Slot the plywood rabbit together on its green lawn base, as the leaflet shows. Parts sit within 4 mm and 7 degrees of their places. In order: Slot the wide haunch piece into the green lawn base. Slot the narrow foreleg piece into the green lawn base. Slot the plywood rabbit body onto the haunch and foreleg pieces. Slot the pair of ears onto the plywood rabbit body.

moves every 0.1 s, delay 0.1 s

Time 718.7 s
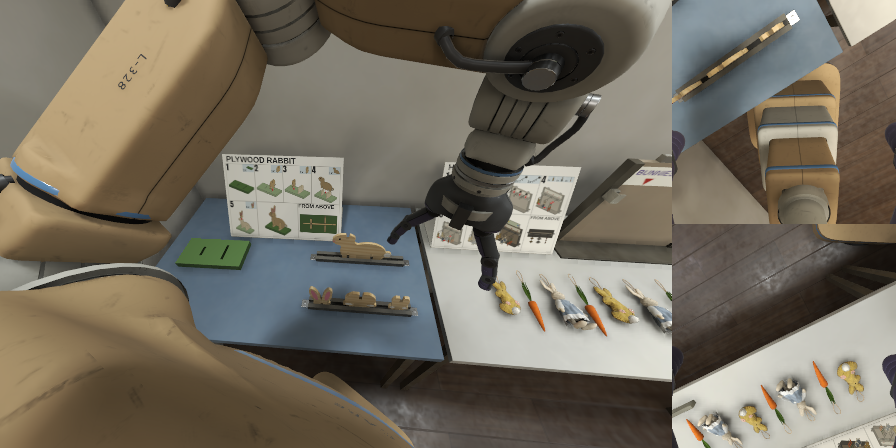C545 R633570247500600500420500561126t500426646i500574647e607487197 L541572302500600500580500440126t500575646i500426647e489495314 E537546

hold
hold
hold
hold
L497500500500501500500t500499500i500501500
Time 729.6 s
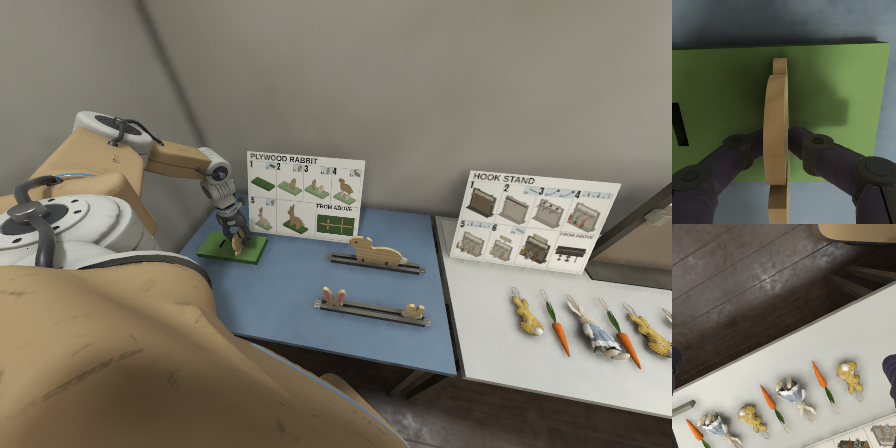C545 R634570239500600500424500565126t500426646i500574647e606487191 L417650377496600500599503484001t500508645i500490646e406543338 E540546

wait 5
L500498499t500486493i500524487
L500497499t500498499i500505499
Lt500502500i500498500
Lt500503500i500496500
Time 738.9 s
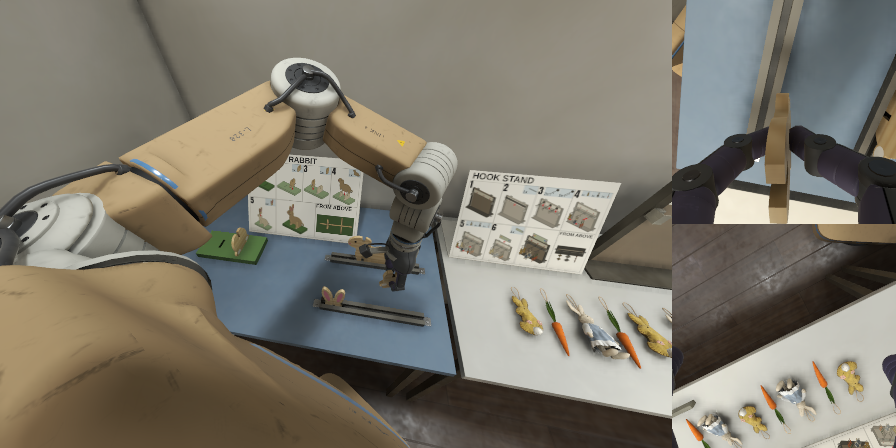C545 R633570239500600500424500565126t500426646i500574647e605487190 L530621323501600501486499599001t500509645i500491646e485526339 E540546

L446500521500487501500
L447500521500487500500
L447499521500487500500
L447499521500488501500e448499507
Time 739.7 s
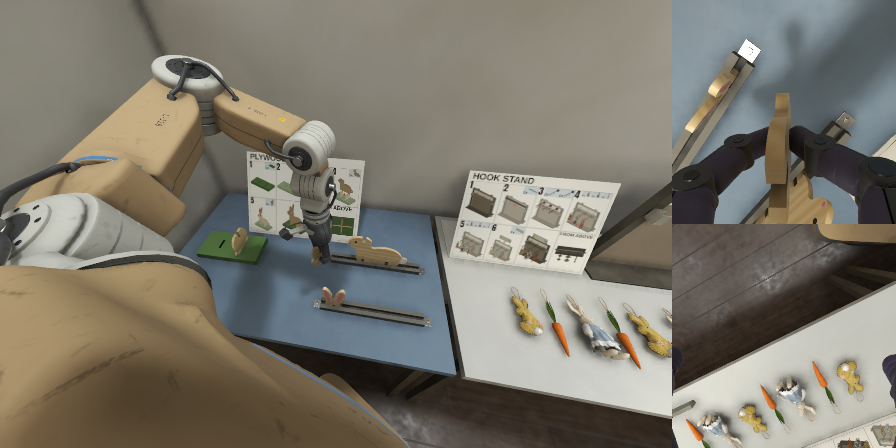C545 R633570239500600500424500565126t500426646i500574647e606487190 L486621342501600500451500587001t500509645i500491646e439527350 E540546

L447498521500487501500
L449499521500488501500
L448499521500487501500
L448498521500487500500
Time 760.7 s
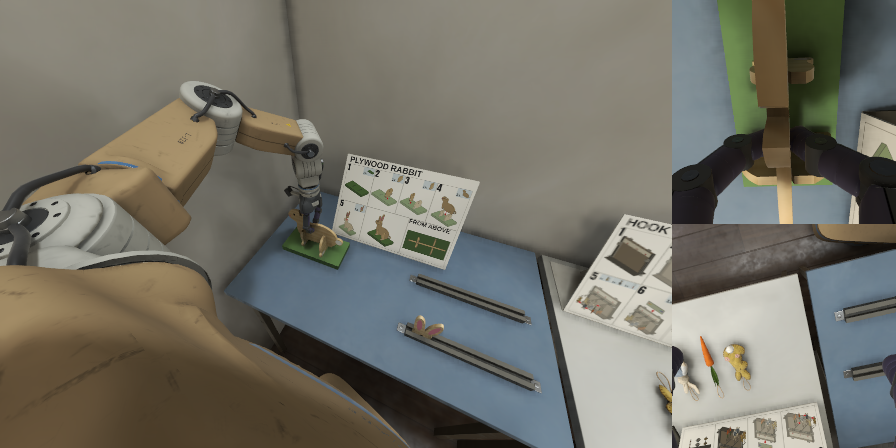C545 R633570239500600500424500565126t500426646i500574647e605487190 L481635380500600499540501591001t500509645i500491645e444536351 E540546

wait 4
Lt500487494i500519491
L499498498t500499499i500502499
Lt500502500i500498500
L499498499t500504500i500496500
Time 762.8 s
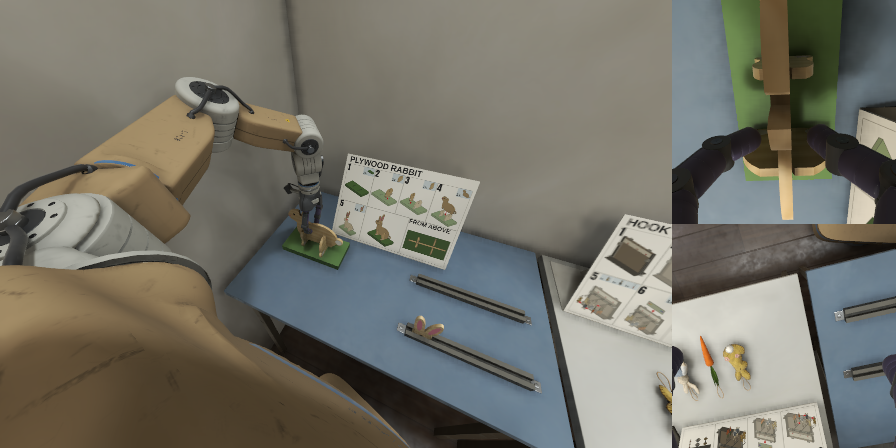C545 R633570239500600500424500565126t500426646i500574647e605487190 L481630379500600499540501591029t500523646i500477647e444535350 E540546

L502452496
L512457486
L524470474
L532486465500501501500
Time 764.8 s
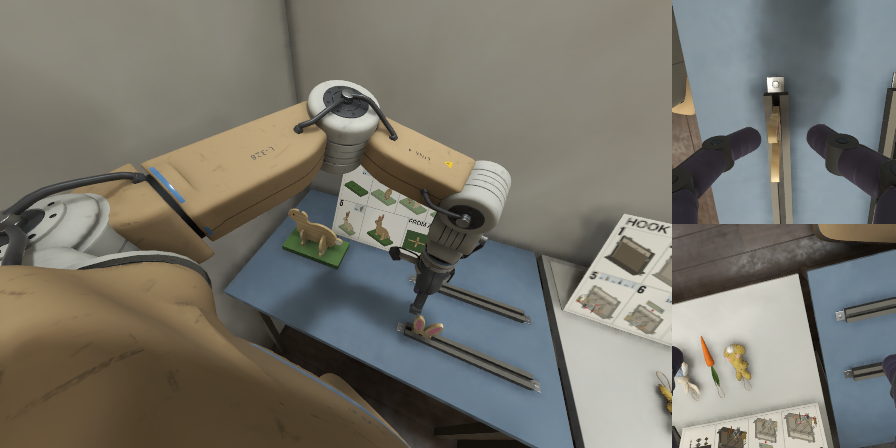C545 R633570239500600500424500565126t500426646i500574647e605487191 L547622309499600500542501591029t500523646i500477647e499530327 E540546

L513516485
L505510494
L500503498
L498499500
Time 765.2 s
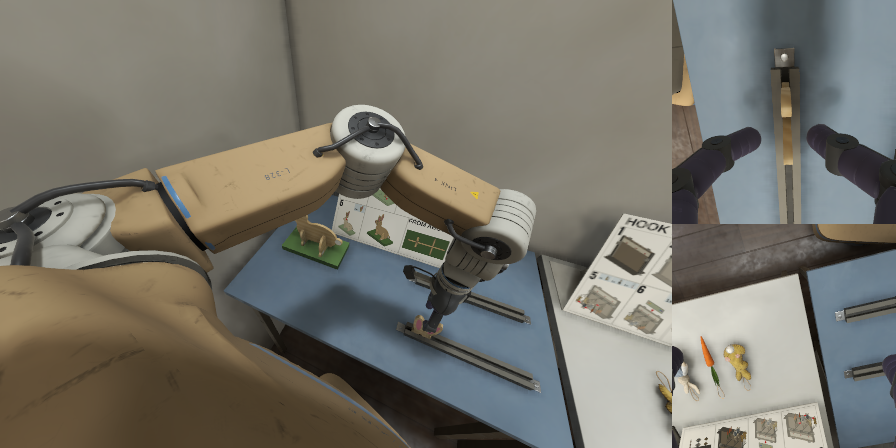C545 R633570239500600500424500565126t500426646i500574647e605487191 L553627304499600501542500591029t500523646i500477647e506535319 E540546

hold
hold
hold
L498499501
L497499501
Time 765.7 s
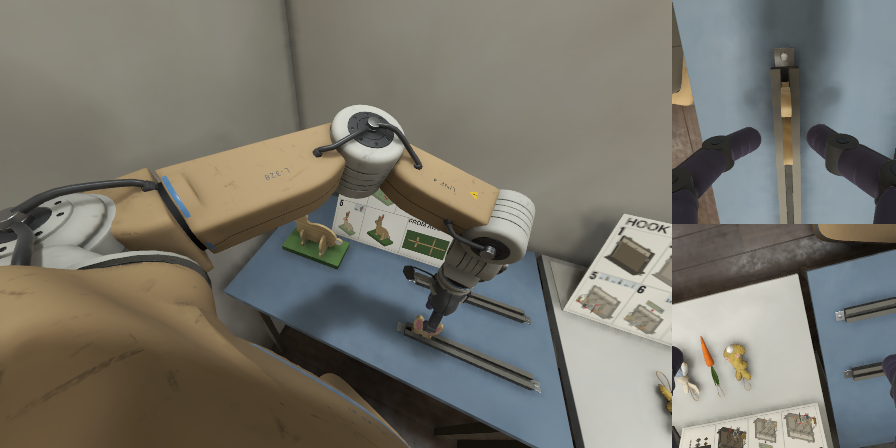C545 R633570239500600500424500565126t500426646i500574647e605487191 L553627304500600501542500591029t500523646i500477647e506535319 E540546

L497499501
hold
hold
L498505500
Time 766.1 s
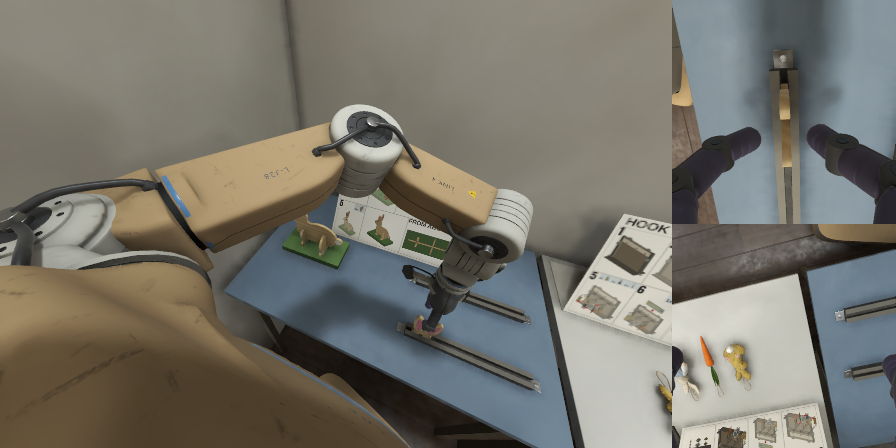C545 R633570239500600500424500565126t500426646i500574647e605487191 L552628304500600501542500591029t500523646i500477647e506535319 E540546

L498513500
L498520500499500499500e502512498
L498523500
L498524500
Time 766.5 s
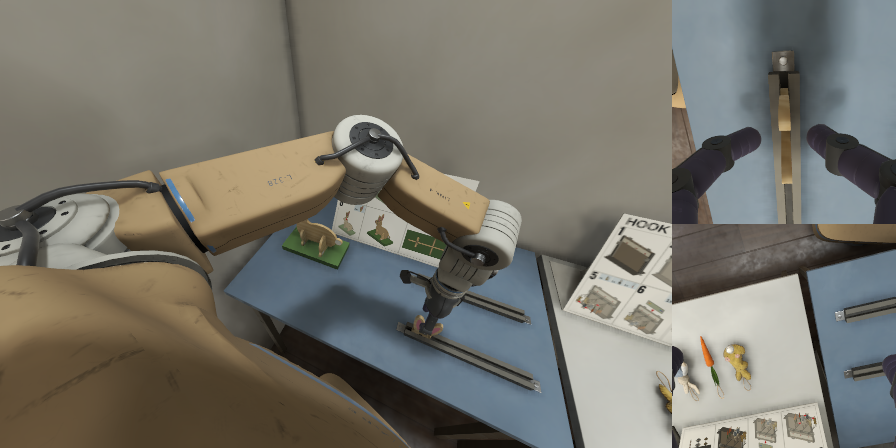C545 R633570239500600500424500565126t500426646i500574647e605487191 L552634305500600500542500591029t500523646i500477647e506538319 E540546

L498522499t500495500i500505500
L498518499
L498514500t500495500i500505500
L498507500t500495500i500505500
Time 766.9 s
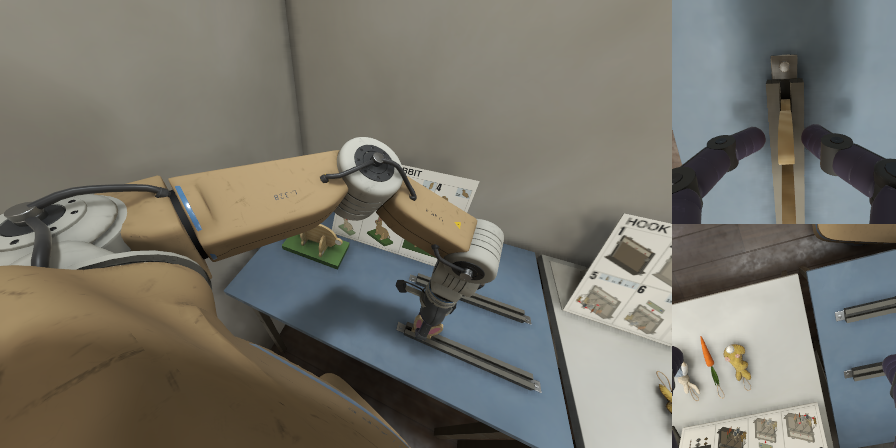C545 R633570239500600500424500565126t500426646i500574647e605487191 L552643304500600500542500591022t500519646i500481647e507545317 E540546

Lt500495500i500505500
Lt500495500i500505500
Lt500495500i500505500
Lt500495500i500505500
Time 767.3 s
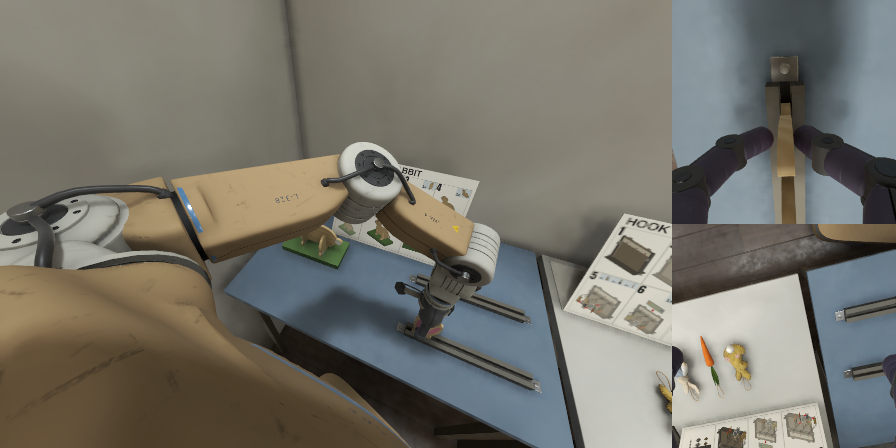C545 R633570239500600500424500565126t500426646i500574647e605487191 L552645304500600500542500591011t500513646i500486647e507546317 E540546

L499499500t500495500i500505500
Lt500497500i500503500
Lt500492496i500514494
Lt500483490i500527484
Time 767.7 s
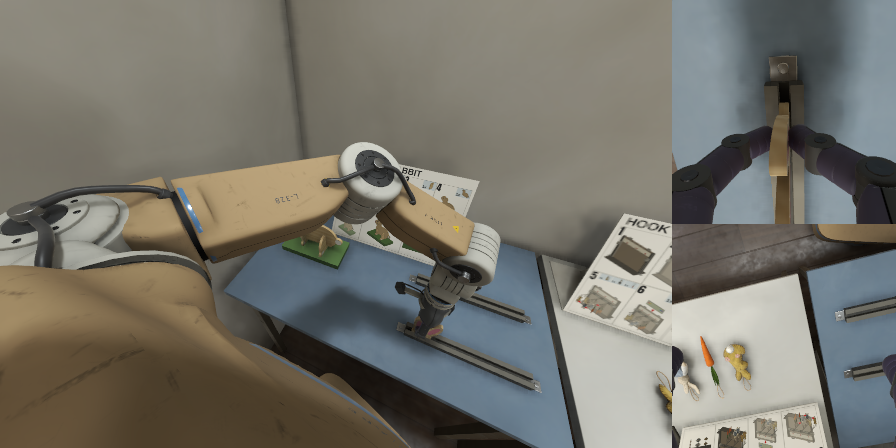C545 R633570239500600500424500565126t500426646i500574647e605487191 L552645304500600500542500591005t500510647i500488648e507546317 E540546

Lt500476485i500536476
L498496500t500477486
L498484500t500477487
L496471502500501500500
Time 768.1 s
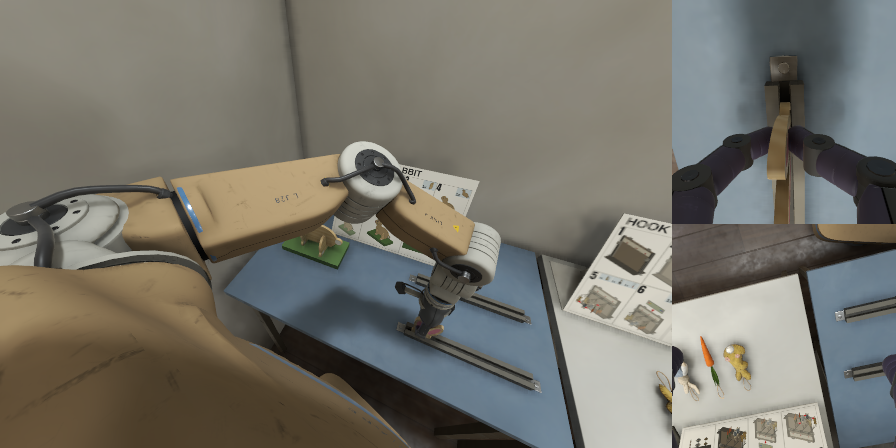C545 R633570239500600500424500565126t500426646i500574647e605487191 L552644304500600500542500591001t500508645i500490646e507546317 E540546

L489463510500507500500
L481462518500514501500
L472469527500517501500
L467477532499519501500
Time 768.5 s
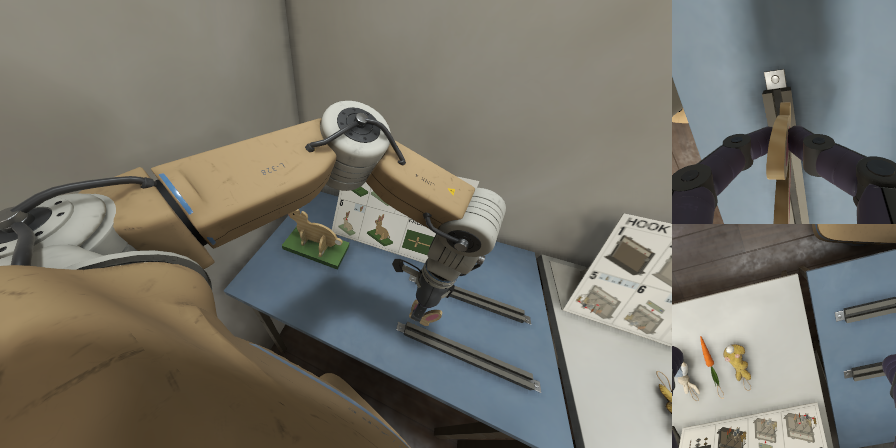C545 R633570239500600500424500565126t500426646i500574647e605487191 L547629310500600500554500584001t500508645i500490646e503536324 E540546

L463481536499520501500e468477527
L463482536499520501500
L463482536500519501500
L464482536500519501500
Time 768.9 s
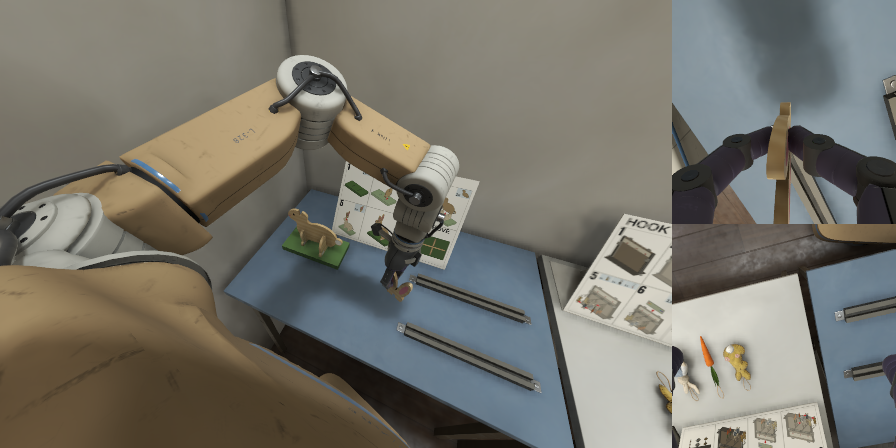C545 R633570239500600500424500565126t500426646i500574647e605487190 L533622325500600499575501566001t500508645i500490646e489526336 E540546

L464482536500520501500
L464483536500520501500
L464483536500519501500
L464482536500519501500
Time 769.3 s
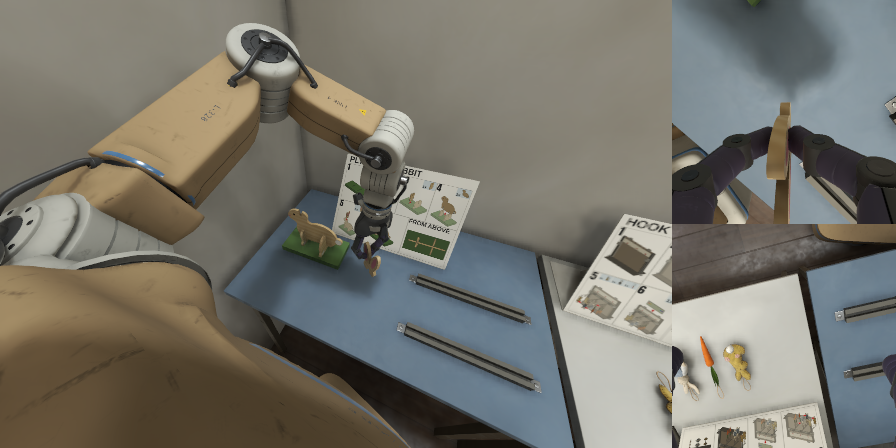C545 R633570239500600500424500565126t500426646i500574647e605487190 L518614341499600500591501542001t500508645i500490646e473519343 E540546

L464482535500519501500
L464482536500520501500e468493505
L464482536500520501500
L464483535500520501500
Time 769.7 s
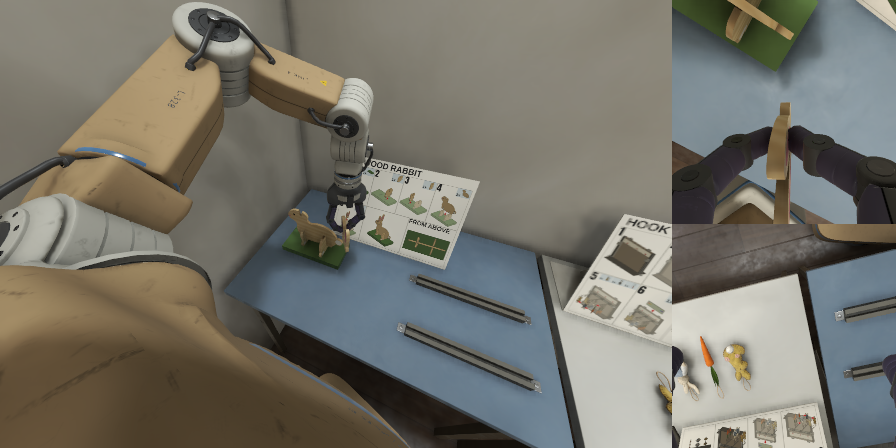C545 R633570239500600500424500565126t500426646i500574647e605487190 L504607356498600500599502515001t500508645i500490646e458514346 E540546

L464482536500520501500
L465481536500520501500
L465481535500519501500e486497499
L465483535500520501500
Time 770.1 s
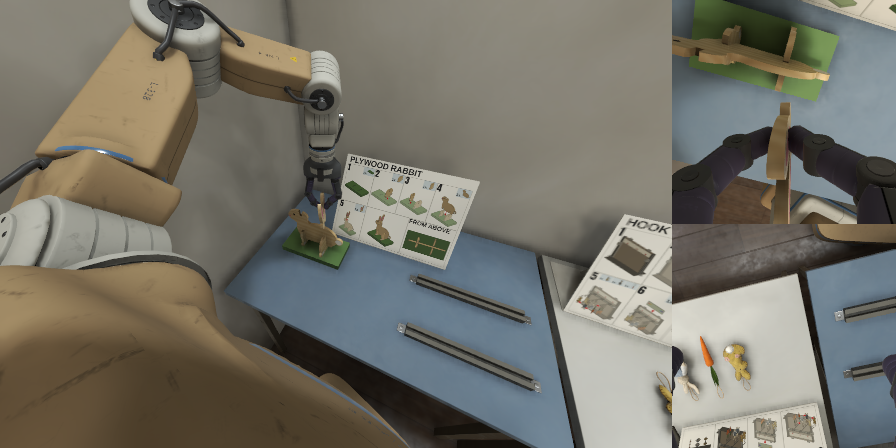C545 R633570239500600500424500565126t500426646i500574647e605487190 L489600372497600500599503486001t500508645i500490646e448511346 E540546

L466487534500519501500
L469493530501517501500
L477504521501511500500
L487513512501505500500e502515506
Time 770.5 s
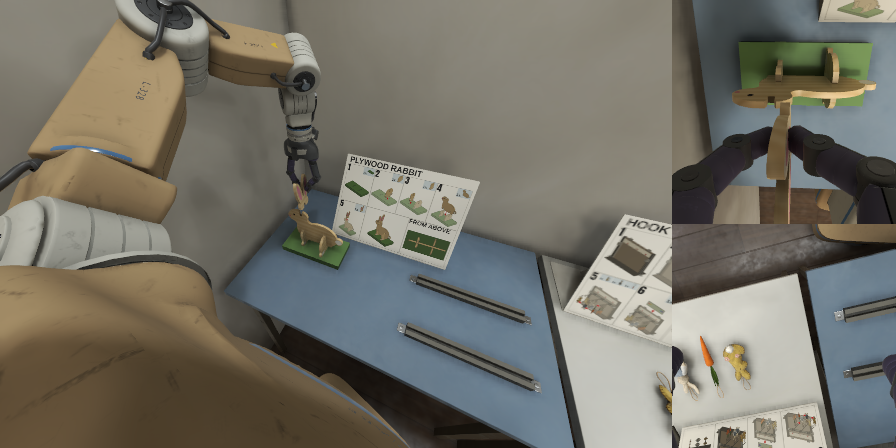C545 R633570239500600500424500565126t500426646i500574647e606487190 L475596386497600500592503462001t500508645i500490646e443510345 E540546

L494511505
hold
hold
hold
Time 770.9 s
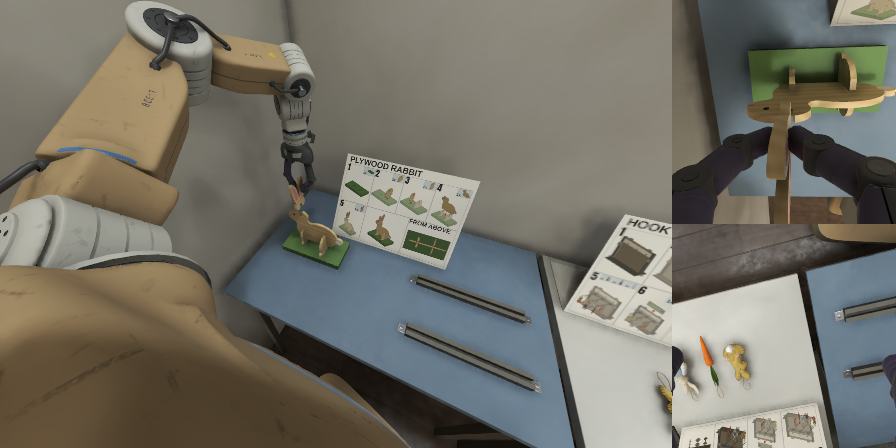C545 R633570239500600500424500565126t500426646i500574647e605487190 L473600388497600501591503460001t500508645i500490646e443514347 E540546

hold
hold
L501498497
hold
L501498497
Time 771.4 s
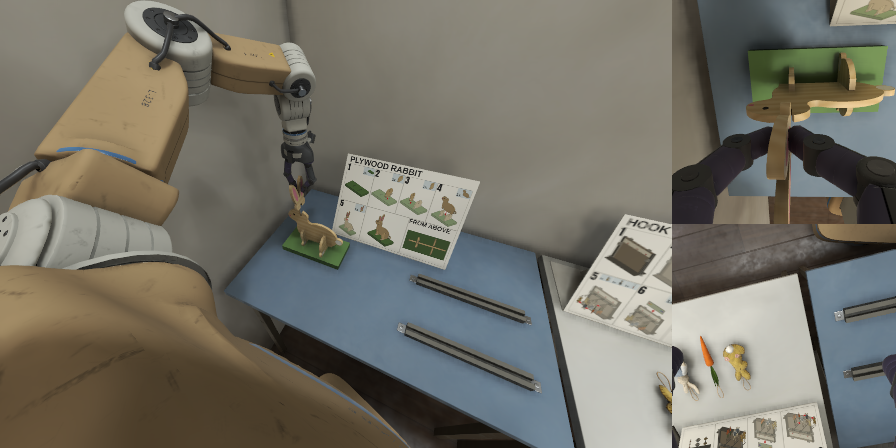C545 R633570239500600500424500565126t500426646i500574647e605487190 L474600388497600501591503460001t500508645i500490646e442514347 E540546

L500499498
hold
hold
L499500498500500501500
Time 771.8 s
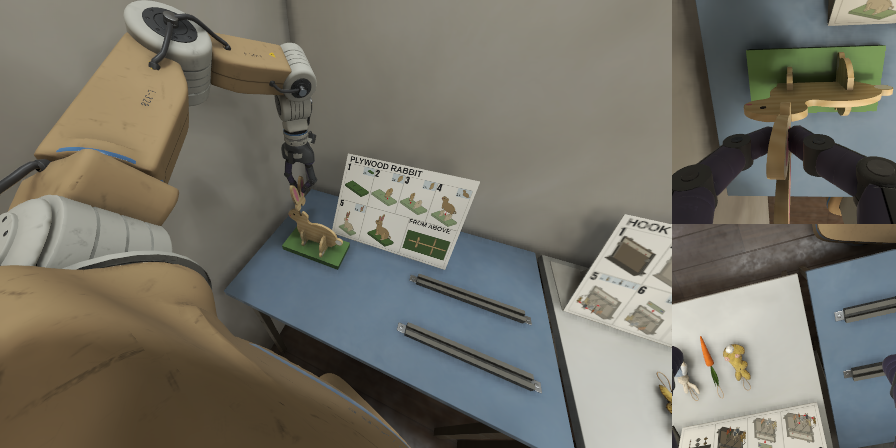C545 R633570239500600500424500565126t500426646i500574647e605487190 L474600388497600501592503460001t500508645i500490646e442514347 E540546

L499502498499500502500
L499504498
L500504498
L500504498
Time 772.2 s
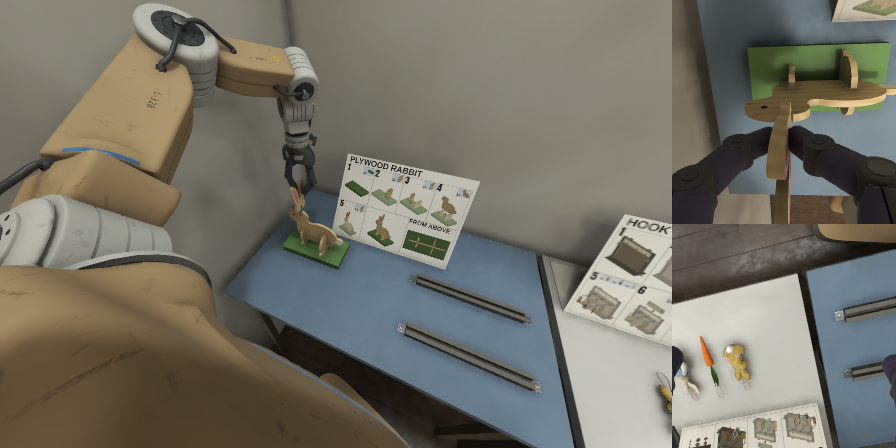C545 R633570239500600500424500565126t500426646i500574647e605487190 L474602387495600500591505460001t500508645i500490646e444515347 E540546

L499504498
L499504498
L499504498
L499504499
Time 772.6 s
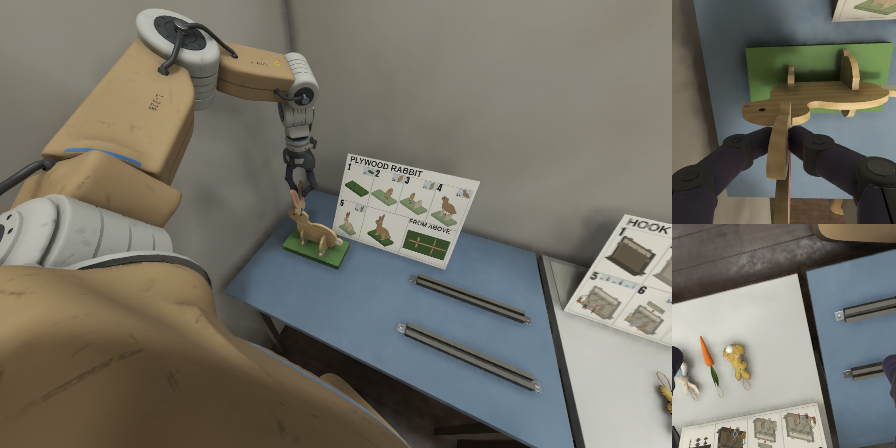C545 R633570239500600500424500565126t500426646i500574647e605487190 L474604387495600500591505460001t500508645i500490646e444516347 E540546

L500504499
L500504499
L500504498
L499504498e502507502
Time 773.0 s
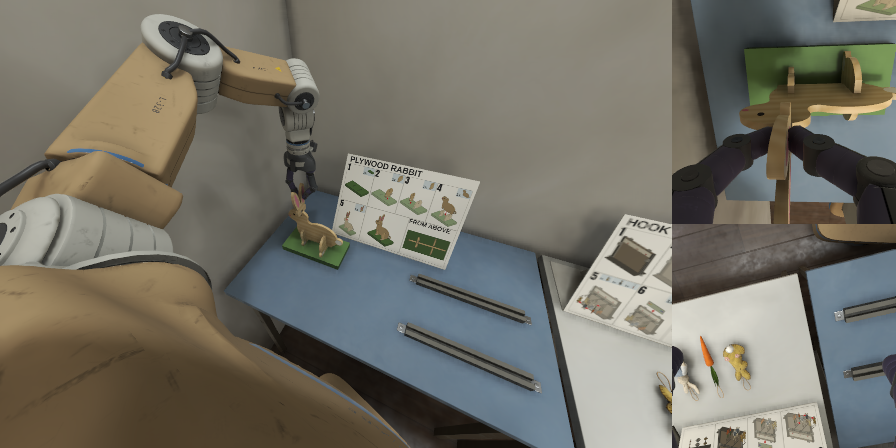C545 R633570239500600500424500565126t500426646i500574647e605487190 L474607387495600500591505460001t500508645i500490646e444517348 E540546

L499504498e502510503
L499503499
L499504498
L500504499
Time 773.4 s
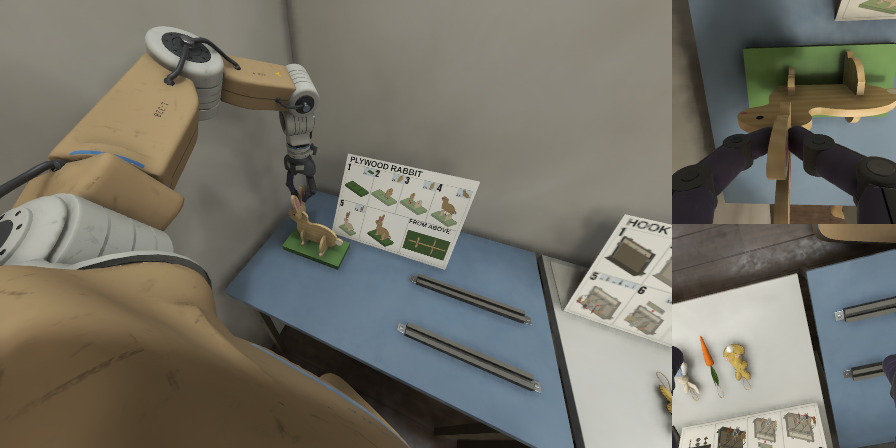C545 R633570239500600500424500565126t500426646i500574647e606487190 L474609387495600500591505460001t500508645i500490646e444520348 E540546

L500504499
L500503498
L500504498
L499504498
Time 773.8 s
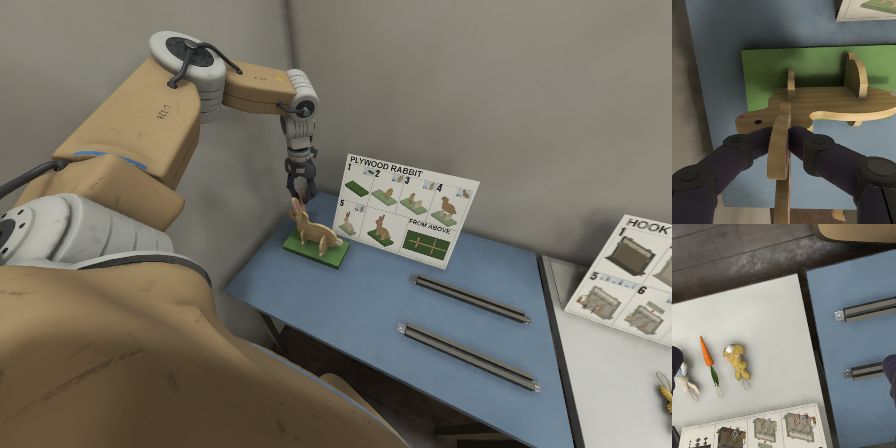C545 R633570239500600500424500565126t500426646i500574647e606487190 L474611387495600500591505460001t500508645i500490646e444521349 E540546

L499503499
L500502499
hold
L499498498
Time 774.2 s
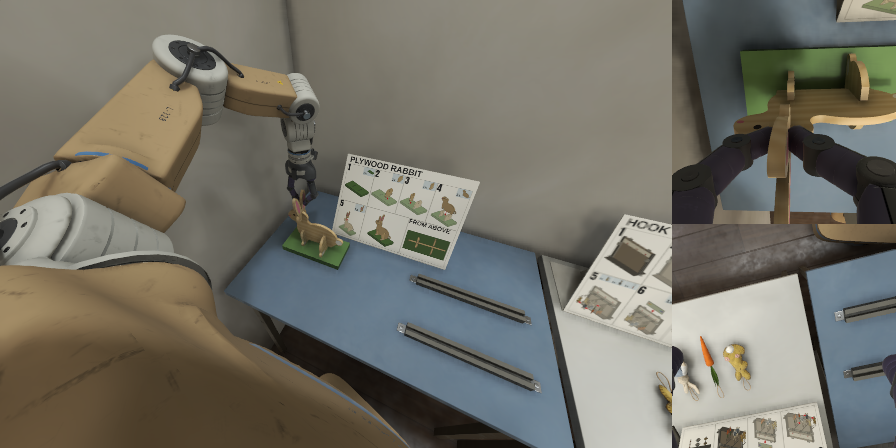C545 R633570239500600500424500565126t500426646i500574647e606487190 L474613388495600500591505460001t500508645i500490646e444522349 E540546

hold
hold
hold
hold
hold
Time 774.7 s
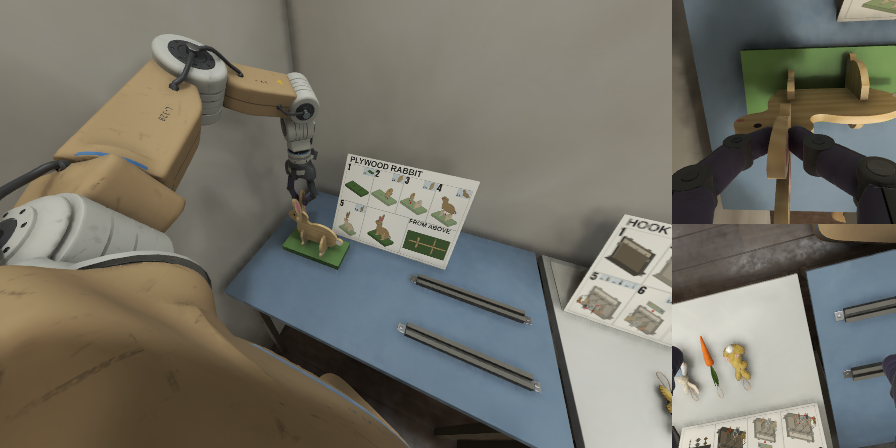C545 R633570239500600500424500565126t500426646i500574647e606487190 L474613387495600500591505460001t500508645i500490646e444522349 E540546

Lt500489495i500520491
L500498498t500499500i500501500
Lt500502500i500498500
Lt500504500i500496500
L499498499t500511499i500490499
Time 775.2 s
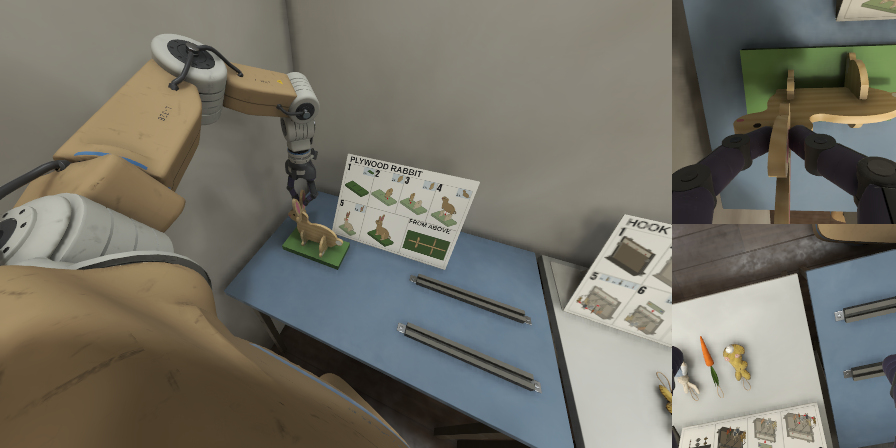C545 R633570239500600500424500565126t500426646i500574647e605487190 L474612387495600500591505460005t500510646i500488647e444522349 E540546

Lt500515500i500487499
Lt500510500i500491500
L500497498t500505501
L500487498t500510501i500489501
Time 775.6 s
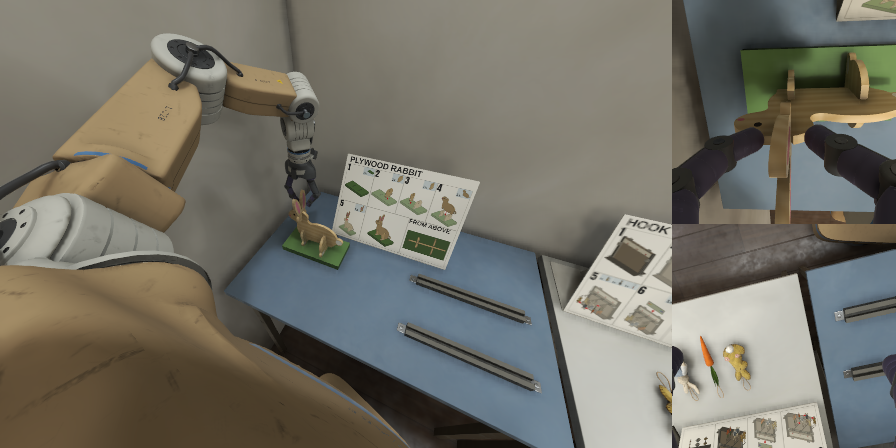C545 R633570239500600500424500565126t500426646i500574647e606487190 L474612387495600500591505460029t500523645i500478646e444522349 E540546

L500473498
L501460498
L505453496
L519458489
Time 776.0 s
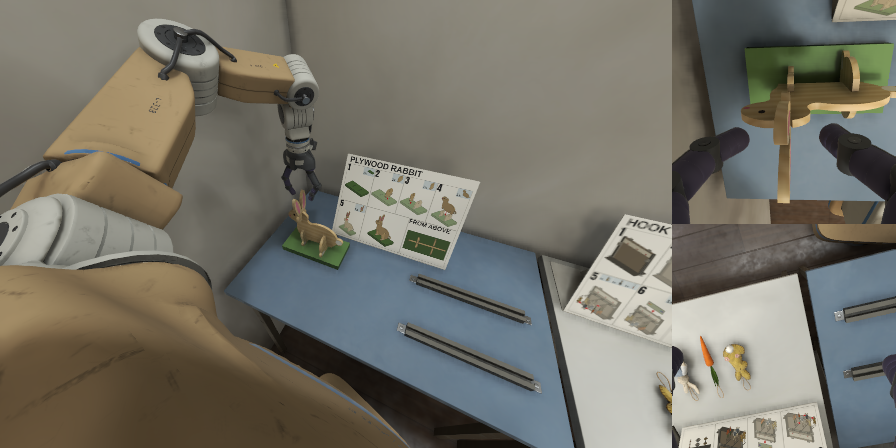C545 R633570239500600500424500565126t500426646i500574647e606487190 L474603387495600500591504460047t500532646i500468647e443517347 E540546

L534468483t500501500e529479492
L544483479e536484492
L548494476500500501500e537494494
L546502477
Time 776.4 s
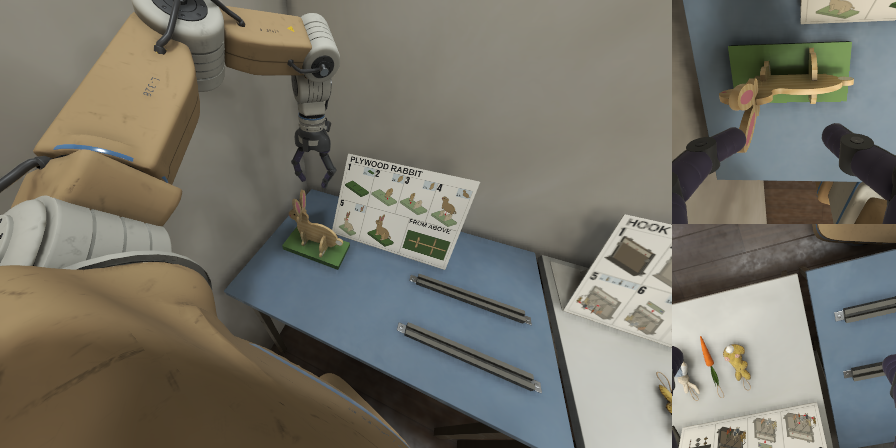C545 R634570239500600500424500565126t500426646i500574647e606487190 L487589382495600500591505460050t500533646i500467647e452508344 E540546

L541507479
L528513485
L516518490
L506514496
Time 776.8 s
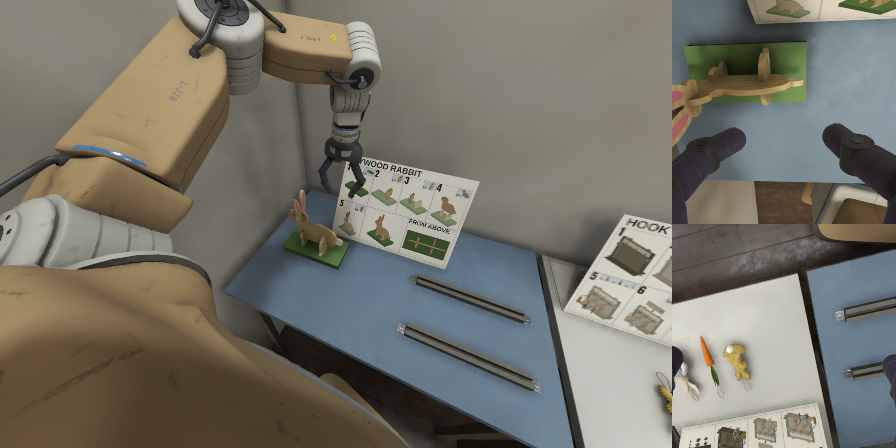C545 R633570239500600500424500565126t500426646i500574647e605487190 L503592373494600500591506460050t500533646i500467647e464510343 E540546

hold
hold
hold
hold
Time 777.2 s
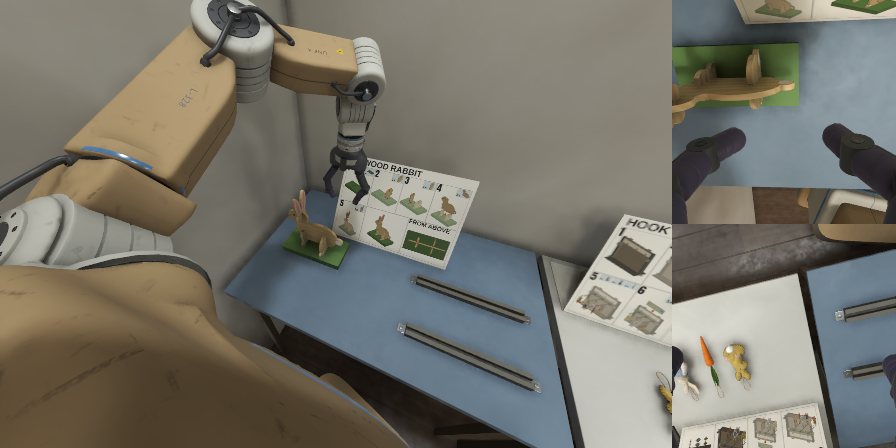C545 R633570239500600500424500565126t500426646i500574647e605487190 L505596373494600500591505460050t500533646i500467647e465512343 E540546

hold
L498499499
hold
hold
hold
